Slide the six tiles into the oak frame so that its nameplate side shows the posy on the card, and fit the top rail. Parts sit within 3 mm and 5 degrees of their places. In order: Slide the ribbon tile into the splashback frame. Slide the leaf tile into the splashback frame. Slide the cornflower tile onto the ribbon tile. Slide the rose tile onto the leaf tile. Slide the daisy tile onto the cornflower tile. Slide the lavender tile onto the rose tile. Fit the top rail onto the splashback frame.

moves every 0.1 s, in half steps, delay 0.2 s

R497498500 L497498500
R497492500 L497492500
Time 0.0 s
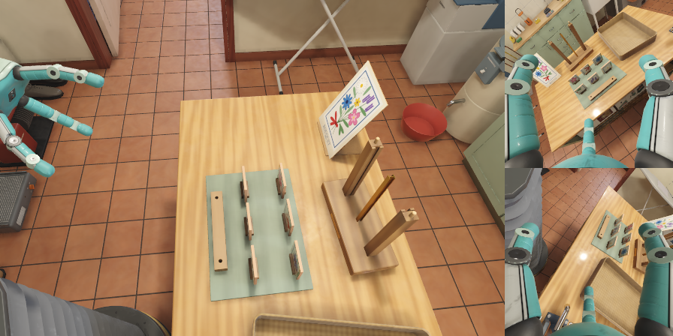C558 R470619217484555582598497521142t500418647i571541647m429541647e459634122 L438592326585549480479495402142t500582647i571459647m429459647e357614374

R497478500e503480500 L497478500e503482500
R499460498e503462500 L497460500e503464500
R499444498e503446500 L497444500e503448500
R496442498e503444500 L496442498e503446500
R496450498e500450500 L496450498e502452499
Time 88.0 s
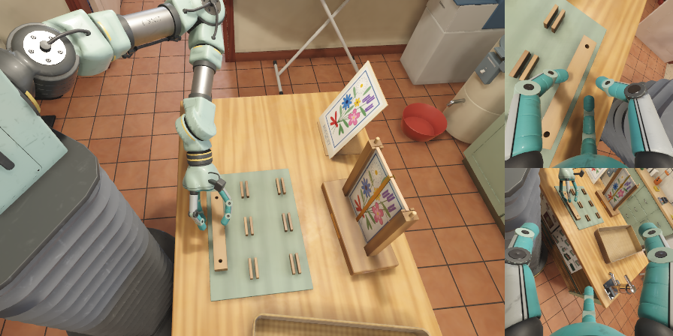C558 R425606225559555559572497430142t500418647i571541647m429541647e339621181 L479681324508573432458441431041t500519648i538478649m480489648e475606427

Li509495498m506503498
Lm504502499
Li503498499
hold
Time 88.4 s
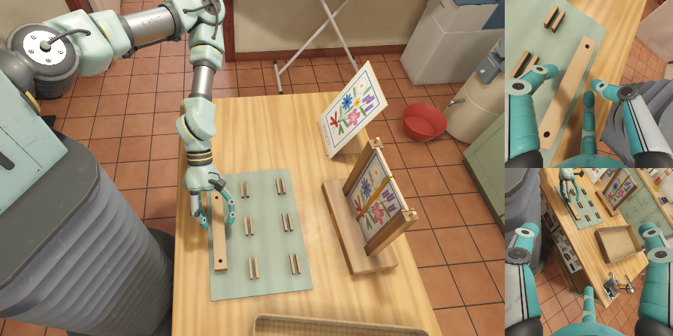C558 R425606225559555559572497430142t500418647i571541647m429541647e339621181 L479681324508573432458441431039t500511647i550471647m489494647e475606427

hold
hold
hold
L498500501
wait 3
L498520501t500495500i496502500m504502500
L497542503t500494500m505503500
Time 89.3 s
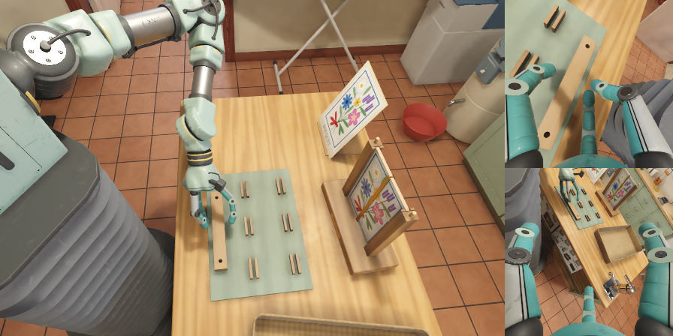C558 R425606225559555559572497430142t500418647i571541647m429541647e339621181 L479682324508573432458441431039t500511647i552470647m490494647e475606427

L494554502t500494499i496503500
L497548503t500496499i496503500m504503499
L498532501i496503500
L501520502i495502500m503503499e490526501
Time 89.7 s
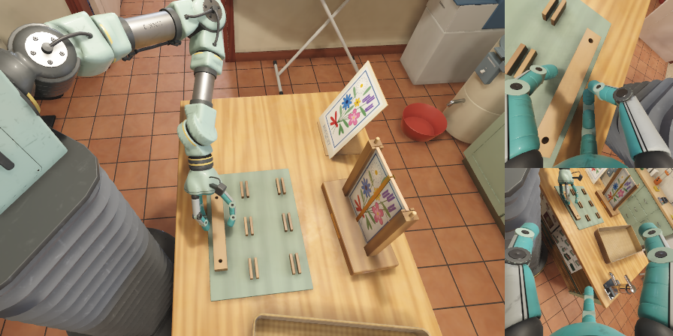C558 R425606225559555559572497430142t500418647i571541647m429541647e339621181 L479688324508573432458441431031t500507647i548472647m493495647e475610425

L501508502i495502500
L503502500i495502500
L504498502i496503500
L506500500i496503500
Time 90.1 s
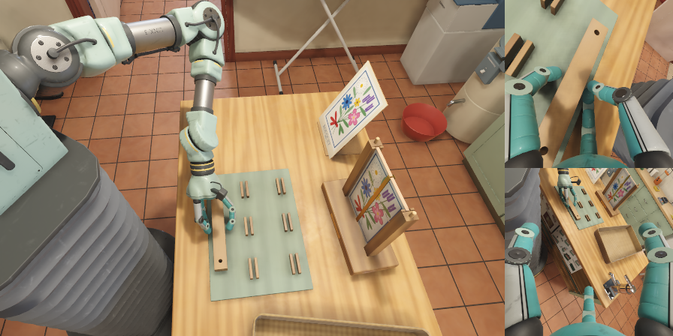C558 R425606225559555559572497430142t500418647i571541647m429541647e339621181 L479693324508573432458441431027t500507648i543475647m494496648e474614425

L504500502i496503500e494506502
Lt500498499i496502500m502501499
Li496502500
Li496502500
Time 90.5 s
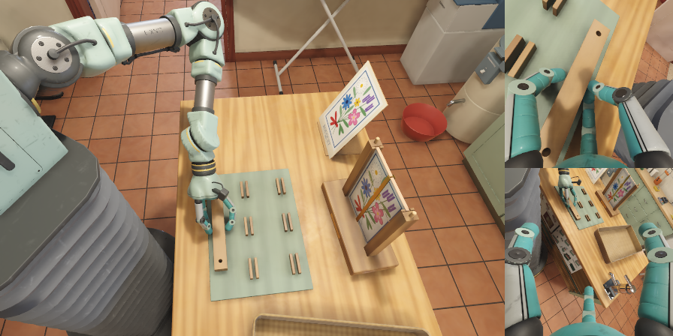C558 R425606225559555559572497430142t500418647i571541647m429541647e340621181 L480693324508573432458441431023t500507648i539478647m494496648e473614425

L501498502t500495497m506504496e494508502
Lt500489494i489506497m513508491
L498496501t500484491i481510495m520511486
L498490501t500487493i486508496m516509489
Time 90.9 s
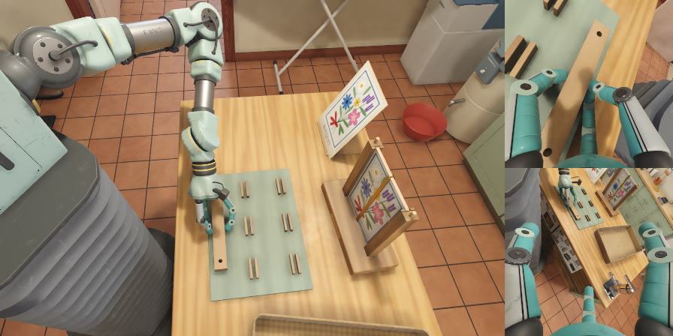C558 R425606225559555559572497430142t500418647i571541647m429541647e339621181 L480693325508573432457441431022t500507648i537479647m494496648e472615426

L498482501m515510490
L498474501i487508497
L497470500
L497468500i486508496m516510489
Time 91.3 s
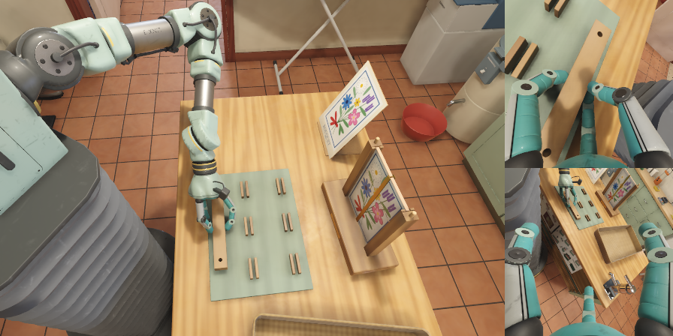C558 R425606225559555559572497430142t500418647i571541647m429541647e339621181 L480692325508573432458441431019t500505647i535479646m495496647e472615426

L498476501t500486492i484509495m518512487
Lt500485491i482511495m520513486
Lt500484491i481511494m520513485
hold
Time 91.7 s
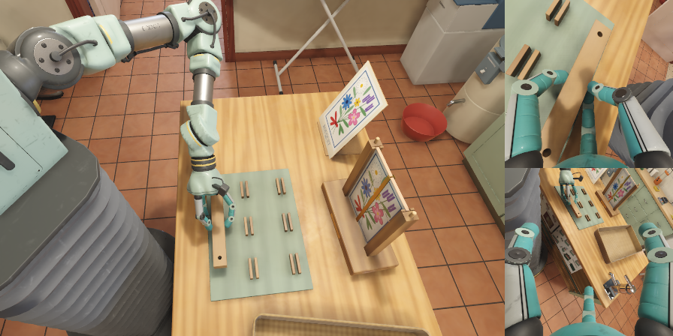C558 R425606225559555559572497430142t500418647i571541647m429541647e339621181 L480687325508573432458441431019t500505647i535480646m495496647e472612427

hold
L513484500
L527468498
L551452496
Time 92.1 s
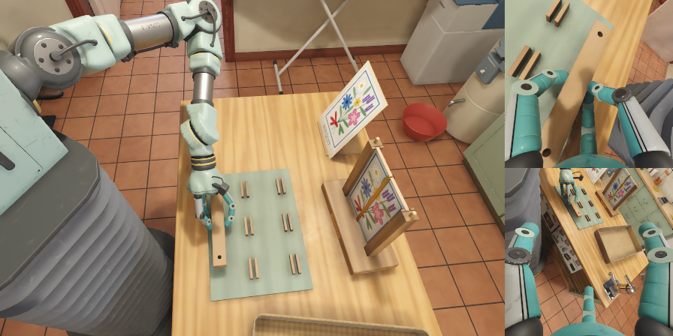C558 R425606225559555559572497430142t500418647i571541647m429541647e339621181 L480687325508573432458441431019t500505646i535480646m495496647e472612427

L566444494
L584436492
L596430490500498500500
L603424489499496498500
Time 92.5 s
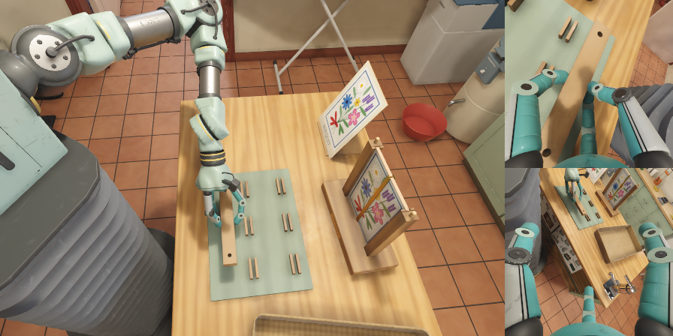C558 R425606225559555559572497430142t500418647i571541647m429541647e339621181 L488680324508573432458441431019t500505646i535480646m495496647e474608427

L603420489
L600416489502496499500
L596414490502496499500
L594412494502496499500
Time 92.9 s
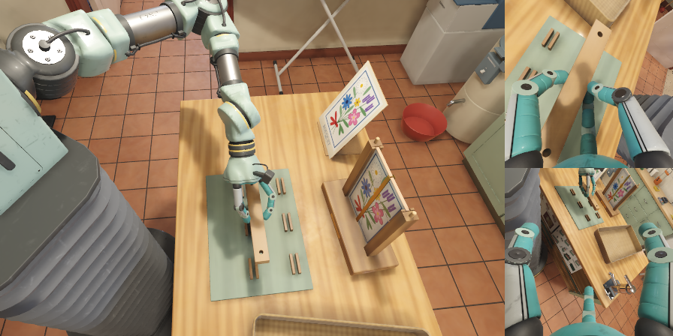C558 R425606225559555559572497430142t500418647i571541647m429541647e339621181 L507667322509573432459441431019t500505646i535480646m495496647e477603425

L595412501
L598412504502496499500
L600414507
L602420506500496497500
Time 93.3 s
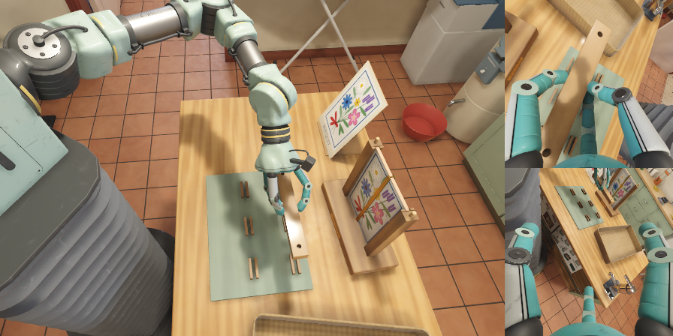C558 R425606225559555559572497430142t500418647i571541647m429541647e339621181 L525652321511574433460442429019t500505646i535480646m495496647e482601420

L603422508500496497500
L604426506
L602428506
L592438504500498500500
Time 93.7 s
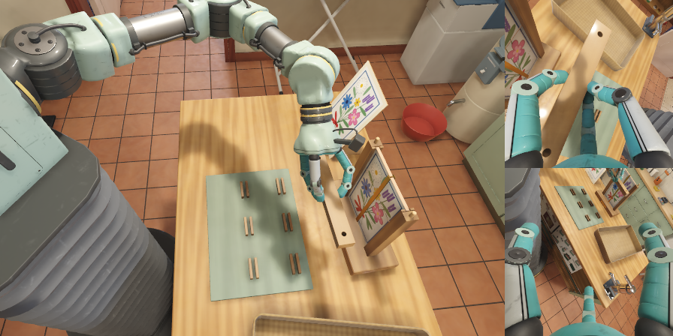C558 R425606225559555559572497430142t500418647i571541647m429541647e339621181 L544638322513574434461442428019t500505646i535480646m495496647e489598413

L579448504
L561464504
L544476502
L523488502
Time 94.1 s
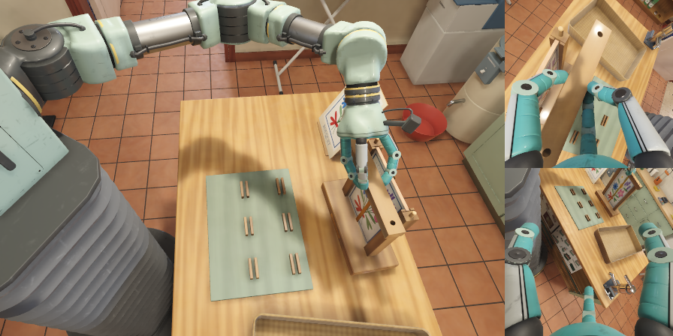C558 R425606225559555559572497430142t500418647i571541647m429541647e339621181 L562626323513574434462442428019t500505646i535480646m495496647e496594402

hold
hold
hold
L498498501
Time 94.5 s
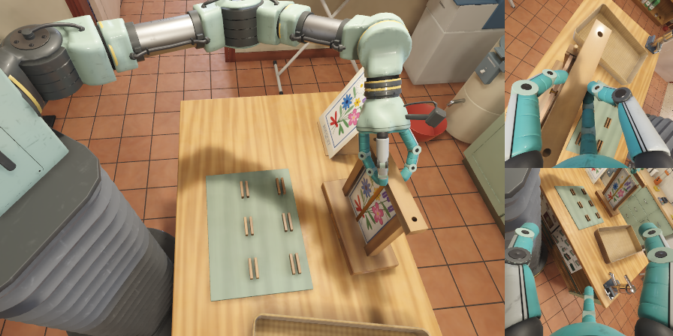C558 R425606225559555559572497430142t500418647i571541647m429541647e339621181 L568624323513574434462442428019t500505646i535480646m495496647e499592396

L501498504500500503500
L502496506498500507500
L503496510
L505498512
L505500512
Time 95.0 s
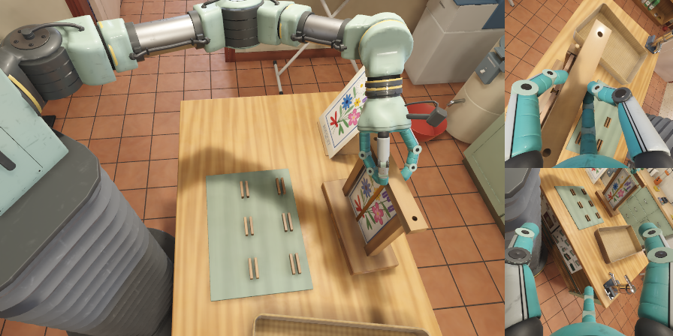C558 R425606225559555559572497430142t500418647i571541647m429541647e339621181 L568624323512574434463442428019t500505646i535480646m495496647e499591395

L506498510
L506498510
L506498510
L503500510
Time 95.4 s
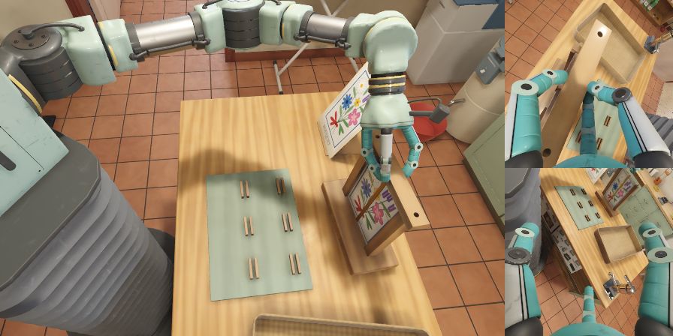C558 R425606225559555559572497430142t500418647i571541647m429541647e339621181 L570624325511574433463441428019t500505646i535480646m495496647e500591394

L505498512
L505498512
L506498510
L506500510
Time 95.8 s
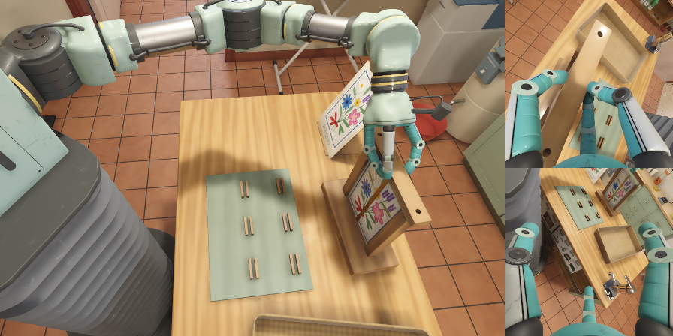C558 R425606225559555559572497430142t500418647i571541647m429541647e339621181 L571624327511574433464441428019t500505646i535480646m495496647e500591394

L505500509
L502500509
hold
L497500503
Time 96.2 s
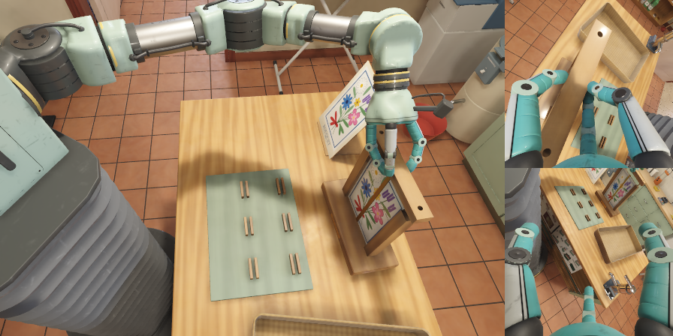C558 R425606225559555559572497430142t500418647i571541647m429541647e339621181 L573625329511574433464441428019t500505646i535480646m495496647e500591393

hold
L497502500
hold
L497502500
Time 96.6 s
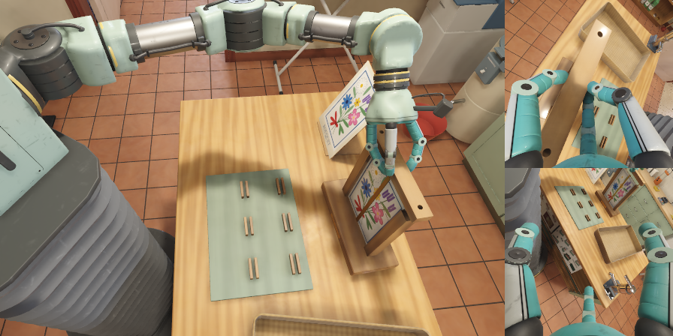C558 R425606225559555559572497430142t500418647i571541647m429541647e339621181 L573626329511574434464441428019t500505646i535480646m495496647e500591393

hold
L496502501
L496502501
L496504501
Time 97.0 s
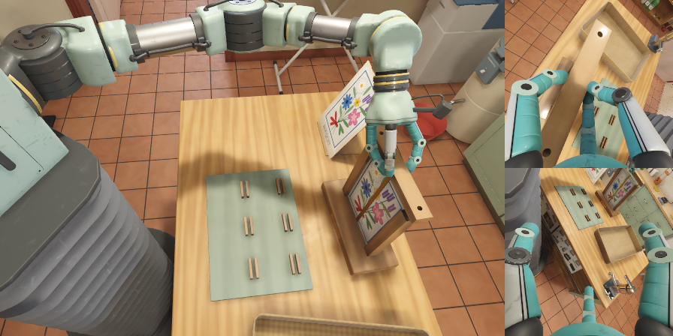C558 R425606225559555559572497430142t500418647i571541647m429541647e339621181 L573626329511574434464441428019t500505646i535480646m495496647e501592393

L497504503
L497506503
L498508501
L497508500
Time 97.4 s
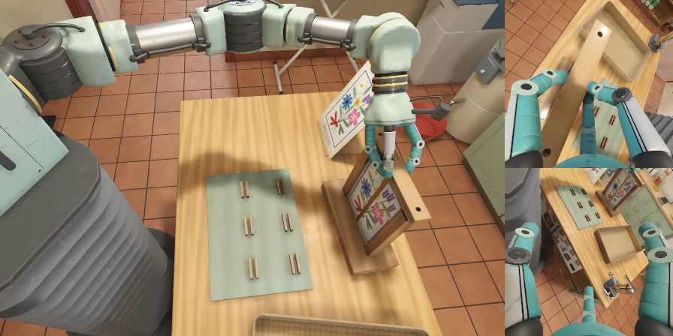C558 R425606225559555559572497430142t500418647i571541647m429541647e339621181 L573627329511574433464441428019t500505646i535480646m495496647e500592393

L497506500
L496504501
hold
L496500501
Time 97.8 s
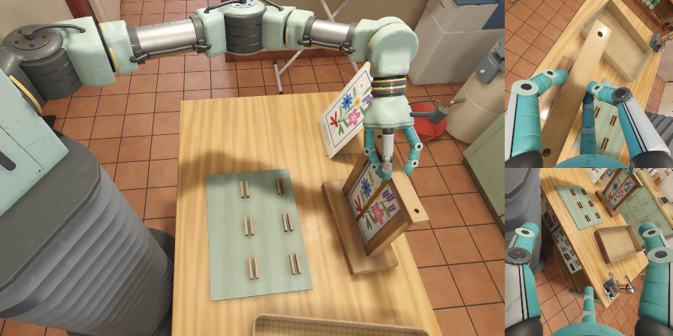C558 R425606225559555559572497430142t500418647i571541647m429541647e339621181 L573629329511574433464441428019t500505646i535480646m495496647e500593393

Lm520513485
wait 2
L497498500501500502500t500490493i484509495m515510488
L497496500t500513500i494503499m493498498
Lt500537502i506496501m471485501
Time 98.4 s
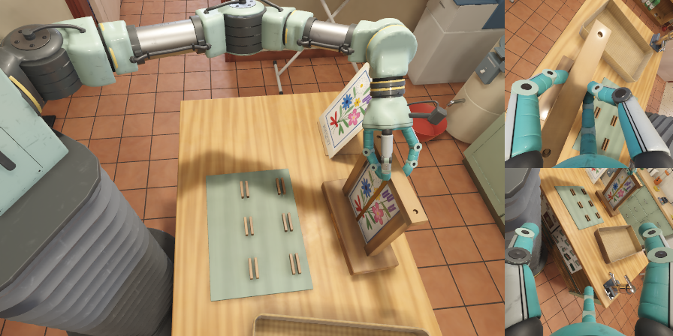C558 R425606225559555559572497430142t500418647i571541647m429541647e339621181 L573630329511574433464441428019t500505647i535480646m495496647e500594393

L497494500t500546501i511493501m460477501
L496492501t500537499i512492500m464478500
L496490501t500518498i508496500m480488499
L497484503t500505499i503499500
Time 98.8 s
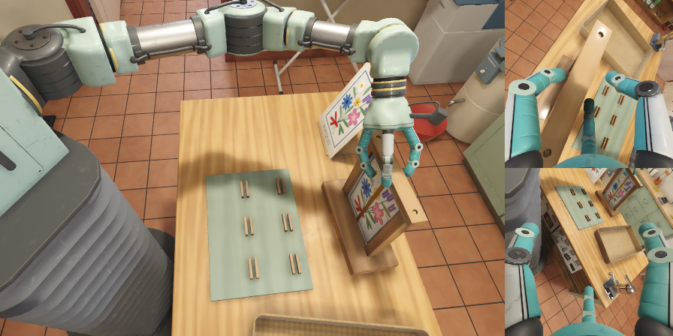C558 R425606225559555559572497430142t500418647i571541647m429541647e339621181 L573630329511574434464441428070t500543648i542476647m467481648e501593393

L497474500
L498454501i499500500
L494440500
L480432501
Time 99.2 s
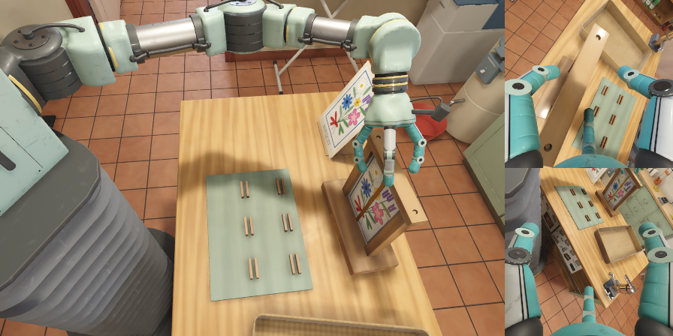C558 R425606225559555559572497430142t500418647i571541647m429541647e339621181 L573627329511574434464441428090t500553647i547474647m454474647e501592393

L459434501
L436438504
L416442505
L403454506
